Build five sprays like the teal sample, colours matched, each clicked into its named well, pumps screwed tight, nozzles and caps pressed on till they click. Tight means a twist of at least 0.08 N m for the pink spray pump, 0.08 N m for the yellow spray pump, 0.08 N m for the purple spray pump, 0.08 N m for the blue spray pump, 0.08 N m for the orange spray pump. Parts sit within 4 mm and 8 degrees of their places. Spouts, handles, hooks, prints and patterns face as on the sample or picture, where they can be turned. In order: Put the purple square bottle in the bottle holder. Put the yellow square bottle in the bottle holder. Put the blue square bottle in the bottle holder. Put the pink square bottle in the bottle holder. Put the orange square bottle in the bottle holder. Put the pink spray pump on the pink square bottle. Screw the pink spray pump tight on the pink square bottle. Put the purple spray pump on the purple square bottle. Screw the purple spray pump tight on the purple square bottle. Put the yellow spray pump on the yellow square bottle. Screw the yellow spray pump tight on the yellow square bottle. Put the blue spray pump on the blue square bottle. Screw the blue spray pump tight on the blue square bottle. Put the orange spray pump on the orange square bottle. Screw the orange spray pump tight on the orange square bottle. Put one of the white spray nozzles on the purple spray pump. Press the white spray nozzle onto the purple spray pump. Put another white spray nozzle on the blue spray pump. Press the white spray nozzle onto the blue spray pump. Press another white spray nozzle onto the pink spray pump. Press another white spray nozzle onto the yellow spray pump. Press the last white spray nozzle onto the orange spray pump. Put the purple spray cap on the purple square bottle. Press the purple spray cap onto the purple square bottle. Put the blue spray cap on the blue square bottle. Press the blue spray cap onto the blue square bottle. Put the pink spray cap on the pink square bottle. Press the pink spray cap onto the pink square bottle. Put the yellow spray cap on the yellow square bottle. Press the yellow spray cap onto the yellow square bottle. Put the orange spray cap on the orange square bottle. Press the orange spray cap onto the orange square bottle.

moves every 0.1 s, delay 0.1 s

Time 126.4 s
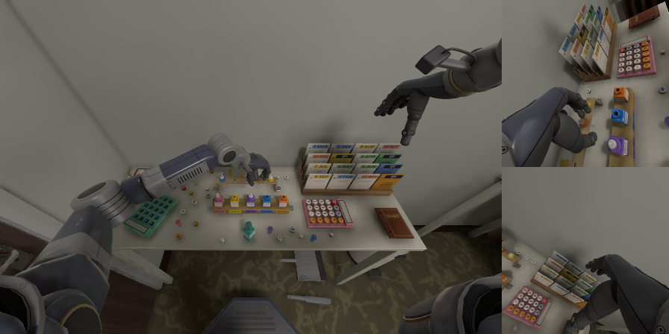C548 R586565343500600500499500600096t515488623i521606624m504606625r487607622l472604602e625561267 L509635357500600500421500439035t515478625i524428626m506429625r490459566l478460559e420592304 E500548

L527512532501498500500e538493514
L520519524501497500500e532497509
L510522513
L502519504
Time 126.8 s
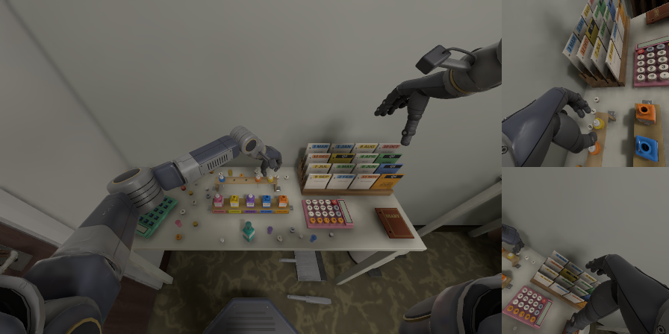C548 R586565343500600500499500600096t515488623i521606624m504606625r487607622l472604602e624560267 L520640370499600499423499436035t515478625i524428626m506429625r490459566l478460559e435589310 E500548

L499509501
hold
hold
hold
